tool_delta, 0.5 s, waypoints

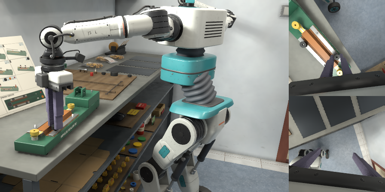R 236 230 1912, 0 100 0, 73 0 69, 128. L -249 362 821, 0 100 0, 74 0 -68, 24. Base. Camera 428, 2 30 95, 100 -5 0

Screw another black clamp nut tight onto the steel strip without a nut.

R500500500 L500500501500500539515 B500500500
